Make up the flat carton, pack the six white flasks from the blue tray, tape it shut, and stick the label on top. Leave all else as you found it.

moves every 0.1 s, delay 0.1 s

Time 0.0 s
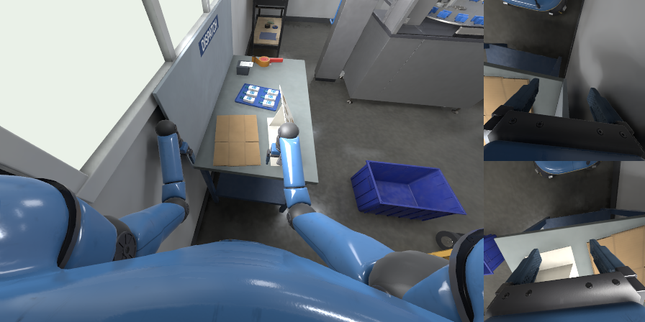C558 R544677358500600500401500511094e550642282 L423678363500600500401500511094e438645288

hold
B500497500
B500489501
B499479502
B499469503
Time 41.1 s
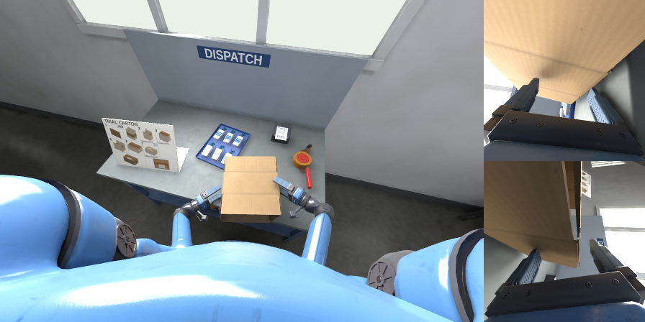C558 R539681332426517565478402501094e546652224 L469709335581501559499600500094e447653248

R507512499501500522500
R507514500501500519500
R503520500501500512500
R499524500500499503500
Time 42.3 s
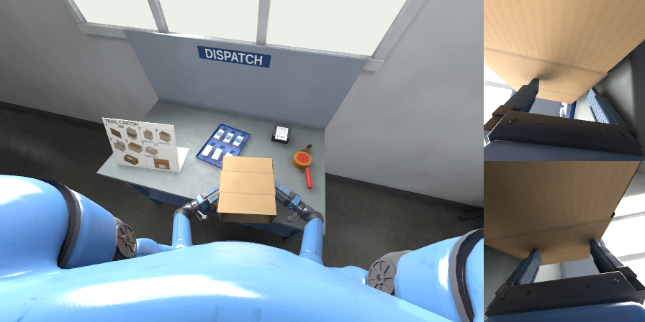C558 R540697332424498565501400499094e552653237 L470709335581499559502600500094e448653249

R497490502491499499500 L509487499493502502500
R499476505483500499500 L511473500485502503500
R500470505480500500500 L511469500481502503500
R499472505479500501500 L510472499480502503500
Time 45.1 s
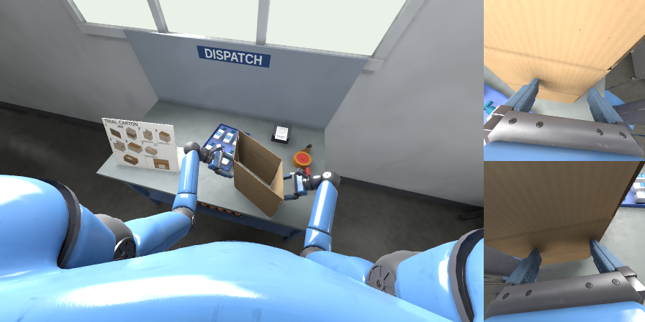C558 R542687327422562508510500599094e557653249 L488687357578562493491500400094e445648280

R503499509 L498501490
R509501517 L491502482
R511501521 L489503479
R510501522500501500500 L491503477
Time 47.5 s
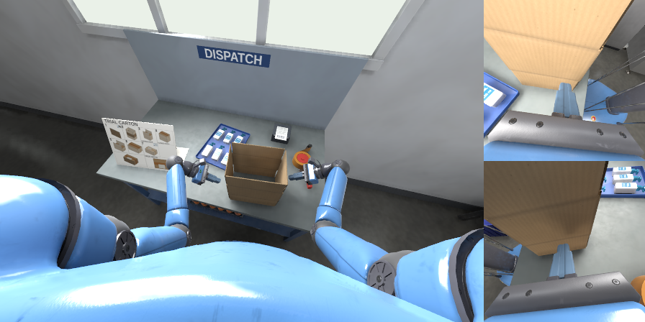C558 R561691344422562509511500599000e569647269 L469691339578562492489500401000e442652267

R500495504500508499500 L500495506500494502500
R500491509499514497500 L499491510500489503500
R500492516500511497500 L499493499500492502500
R501495522500506499500 L499497485500496501500
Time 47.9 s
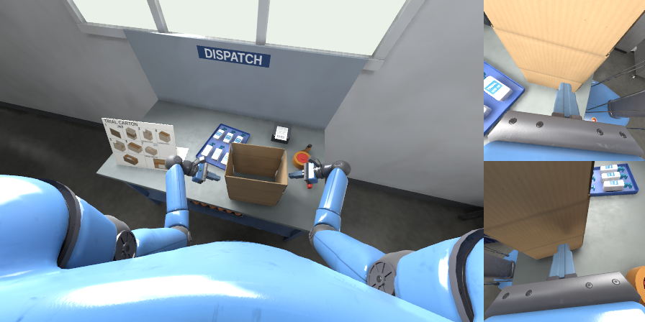C558 R561689347425564518523500597000e568648266 L469689342577564499499500400000e443652265

R502498527 L499498476
R502500529 L499499472
R502500529 L499500472
R500499528 L500500472
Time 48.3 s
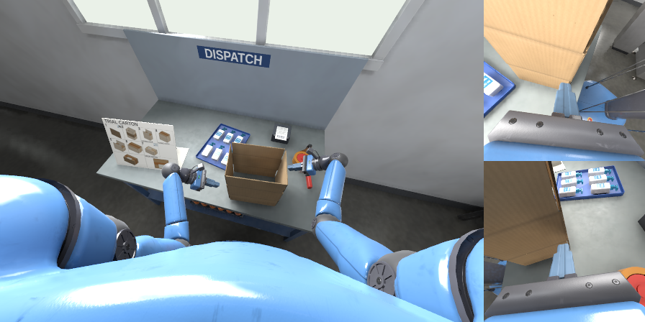C558 R561689359426564520526500596000e570645274 L468688331576564501501500400000e445653255

R495499524 L505500475
R487499519 L512500480
R475499511 L525500489
R466500503 L534500497
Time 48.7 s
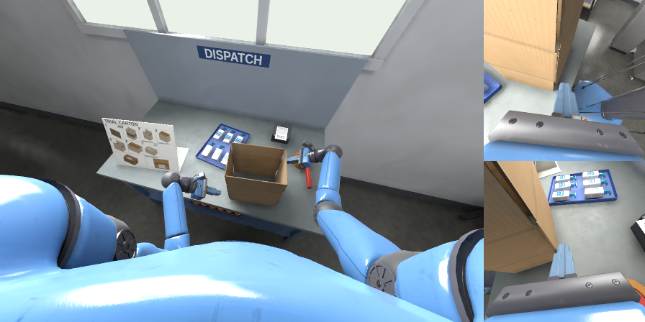C558 R557688369426564520526500596000e572640283 L472689321576564501501500400000e448653245

R469500494 L531500504
R479499487500502500500 L521499510500499500500
R493500481500503500500 L507499517
R504500476501504500500 L495500522500498499500
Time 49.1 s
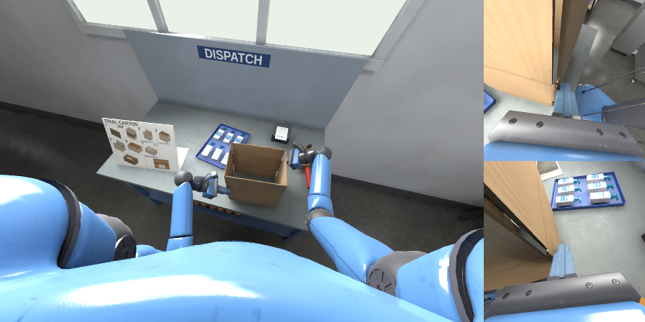C558 R546688364427564522529500596000e565645275 L484689325576565501501500400000e447653245

R509500473500506500500 L491499524500497499500
R509500473500506501500 L491499524500497500500
R507500473500506501500 L493500524
R505500472500506500500 L494500525500498500500
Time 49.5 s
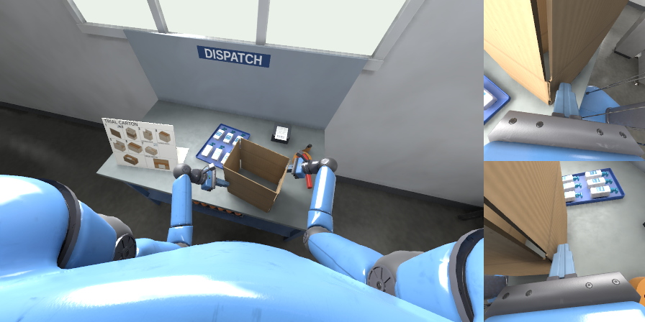C558 R550688352429564529538500593000e562650261 L480689336577564503505500400000e446653255

R503500472500506500500 L497500526500497500500
R500500472500506500500 L500500526
R498501472500506500500 L503500525501498500500
R496501473500505500500 L505499525501497500500
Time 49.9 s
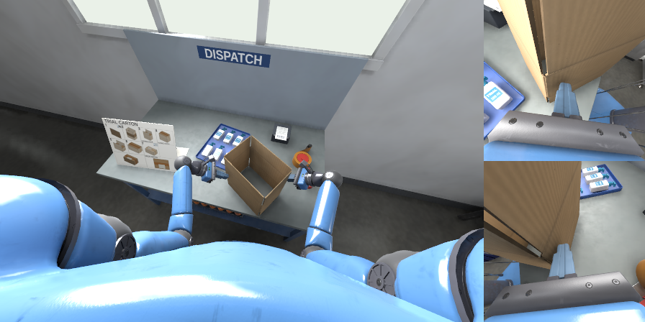C558 R550688340432564536547499588000e557653246 L480689347577564506508500400000e444652264

R493500473499505500500 L508499524500497501500
R491500473499506501500 L510500523500498501500
R490500474500506501500 L512500523500498500500
R488500475500506500500 L513500522500497500500
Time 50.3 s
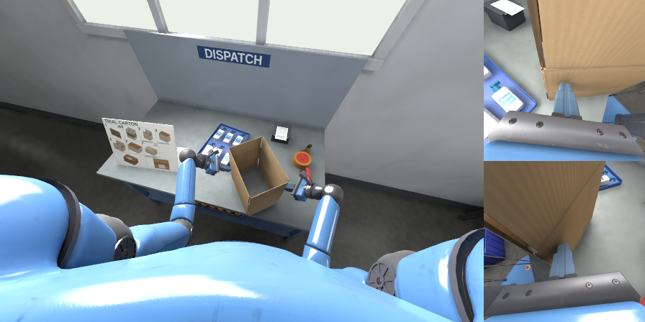C558 R547688329435564541553500585000e551653235 L483689357576564508511500401000e444651271

R486500477500506500500 L514499520500497500500
R487501478500505500500 L512499517501498500500
R505501486500503500500 L494500511
R522500495 L477500503500499500500
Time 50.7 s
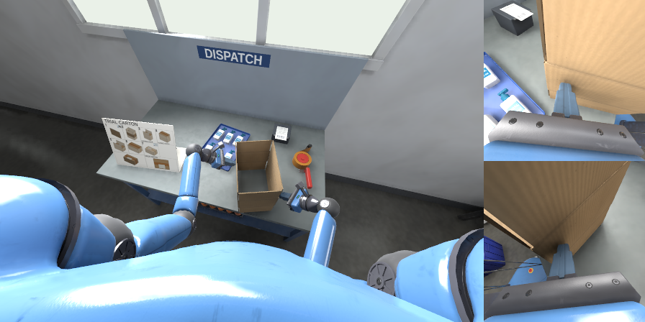C558 R543689319439564546560500580000e545651221 L488688365576564511514500401000e445649278

R519499501 L481500501
L493500500
R501501500
hold
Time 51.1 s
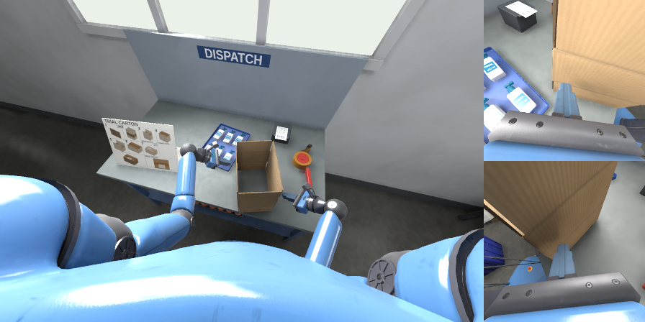C558 R549688319439564546561500580000e544652223 L481689365576564512515500401000e444649278

hold
hold
R500497501 L500498501
R500491501e500492500 L500492501e500491501
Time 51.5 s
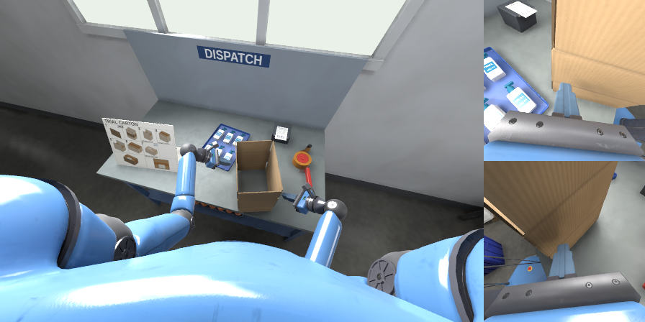C558 R549688319439564546561500580000e544652223 L482688365576564512515500401000e444649279

R500483500e500482500 L500483500e500482500
R500477499e499478499 L500476499e500478500
R500474499e500479500 L500474499e500479500
R500475500e500480500 L500475499e500480500
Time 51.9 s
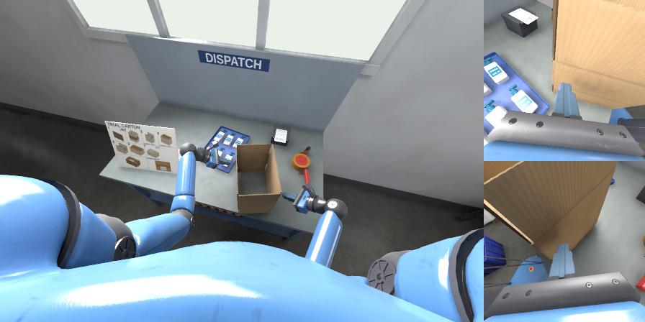C558 R549687319439564546560500580000e544653223 L482687365576564512515500401000e444650279

R500479500e500480500 L500479500e500480500
R500482500e500480500 L500482500e500480500
R500486500e500480500 L500486501e500479501
R500493500e500487500 L500493500e500487501
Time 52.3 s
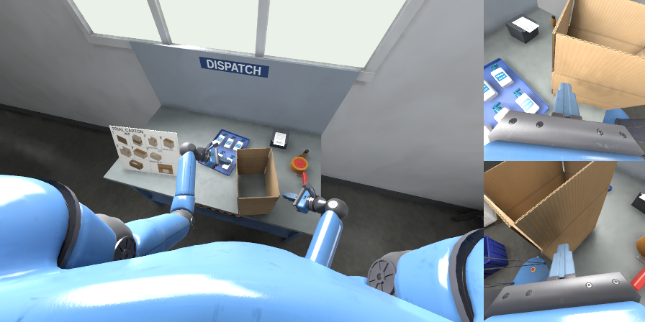C558 R549688319439564546560500580000e544652223 L482688365576564512515500401000e444649279

hold
hold
hold
hold
R517489508501495491540 L501494495509512505500
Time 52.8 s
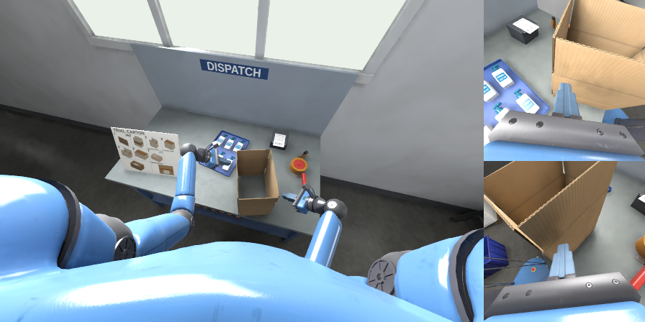C558 R549688319439564546560500580000e544652223 L482689365576564512515500401000e444649279

R531476516503489482540 L502489491519523510500
R525468520501485479540 L502487490521527511500
R510465521499485479540 L502488490521528511500
R492464520500487480540 L500488491521528510500
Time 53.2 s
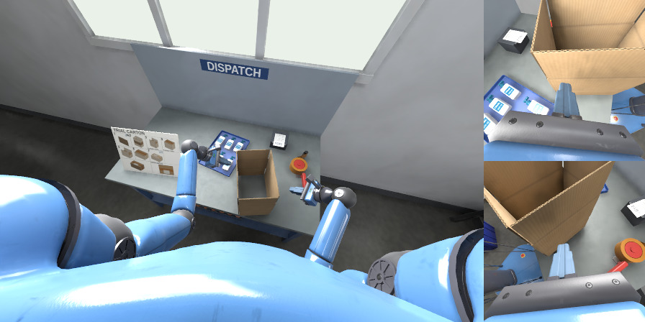C558 R558680325448575540547487587000e550653234 L482685362570571506486522403000e445649279

R477466519501488481540 L498488490520528510500
R470469522503489480540 L498487489520528510500
R470473524504490480540 L498488490520529509500
R467484524502492481540 L499489491520529509500
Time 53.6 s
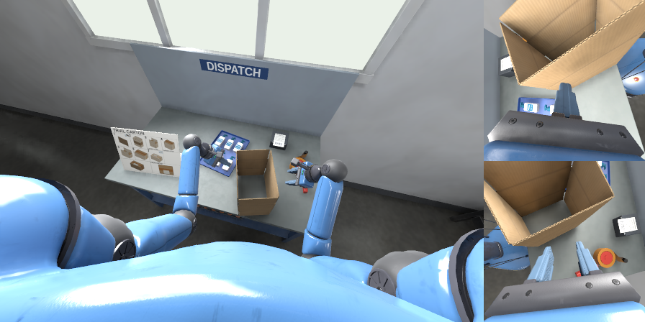C558 R550665334467588533524474594052e555653247 L482680358559580503444544430000e446649278

R463497523500493482527 L500489492520529509500
R459508517497493485500 L501488492520529510500
R460512510496495488500 L502488492519529510500
R475508503498497494500 L503487492519529509500
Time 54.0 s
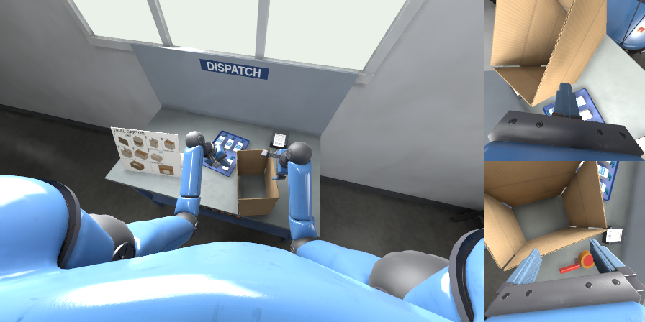C558 R532664344490595529503471596093e548650261 L482674353547588505413547483000e448650275

R491502500 L504487492519529509500
R500500499500500500500 L506487492519530510500
L508487492518530511500
L509488492518529511500
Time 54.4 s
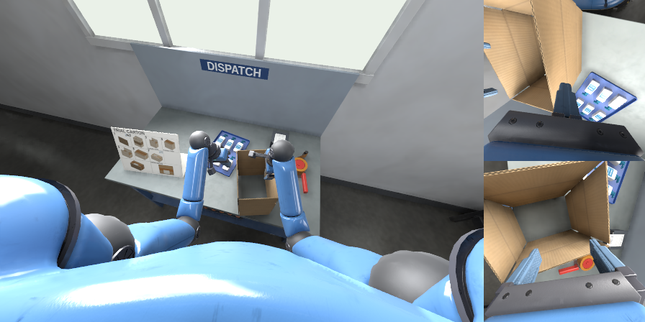C558 R528665345494596528501472596093e548650262 L483669351539592511411534530000e450651273

L510489493518529510500
L511490493517530510500
L512491492517530511500
L513493492517530511500
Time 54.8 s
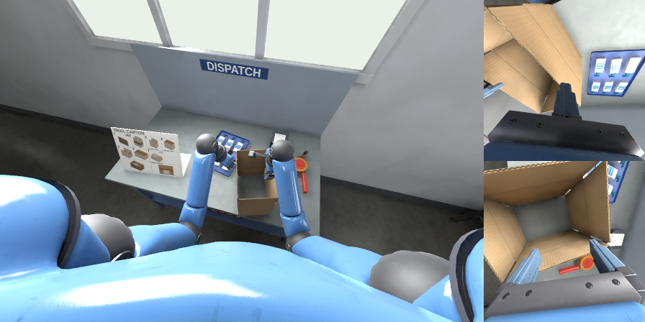C558 R528665345494596528501472596093e548650262 L488664347531593521431506572000e451651269

L514495492517531511500
L515498492516531512500
L516500493516530512500
L516503493515530512500
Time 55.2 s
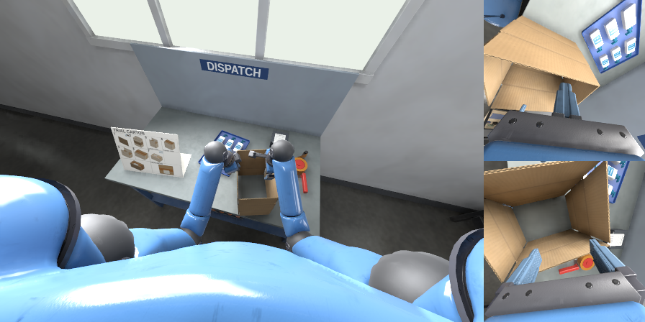C558 R528665345494596528501472596093e548650262 L495662344526591533479472594000e452653262

L516505492515531512500
L515507492514531513500
L514507492513528512500
L509504495509517507500
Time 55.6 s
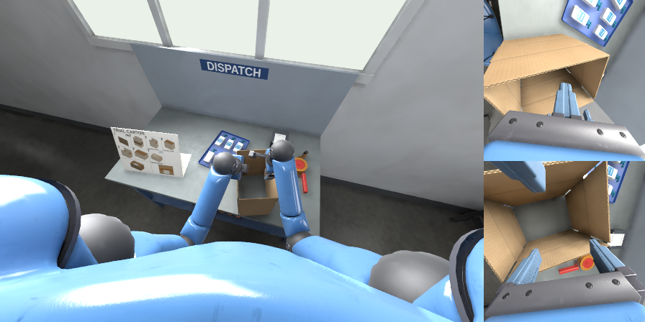C558 R528665345494596528501472596093e548650262 L501664341526588540523454586000e451653258

L503501498503506502500
hold
hold
R500512501495498500500 L499512499500497500500
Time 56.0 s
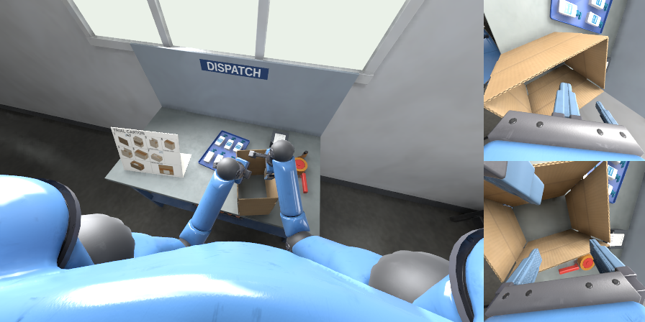C558 R528665345494596528501472596093e548650262 L503665339527587542539450577000e449653256

R500524501491496500500 L497524498500496500500
R502528501490497500500 L496528498500497500500
R505525500491499500500 L494526499
R511516500494499500500 L488516500
